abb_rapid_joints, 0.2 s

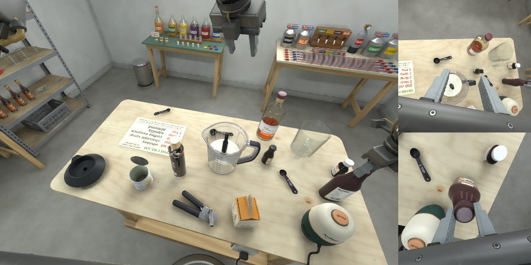R joints 116 66 -128 107 -74 6 -72, 441 -494 200, 0 0 -100, 35 -94 0, 32. L joints 129 -2 -108 73 -58 24 -30, 613 -70 492, 38 -32 -87, -46 -88 12, 52. Torso joints 920. Base. Head 5 49. Camera 128 7 693, 66 6 -75, 9 -100 0
T_ROB_R: MoveAbsJ [116.2,65.7,-128.0,106.6,-74.0,6.2,-72.2], vmax, fine, tool0;
T_ROB_R: g_MoveTo 32.4;
T_ROB_L: MoveAbsJ [129.2,-1.6,-107.5,73.3,-57.9,24.1,-30.3], vmax, fine, tool0;
T_ROB_L: g_MoveTo 51.6;
Set_torso [920.0];
Set_base [0.0,0.0,0.0];
Set_head [4.9,48.6];

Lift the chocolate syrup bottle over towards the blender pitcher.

T_ROB_R: MoveAbsJ [116.1,65.7,-128.0,106.5,-74.0,6.2,-72.3], vmax, fine, tool0;
T_ROB_R: g_MoveTo 26.0;
T_ROB_L: MoveAbsJ [129.2,-1.6,-107.5,73.2,-57.9,24.1,-30.3], vmax, fine, tool0;
Set_base [-0.1,0.0,0.0];
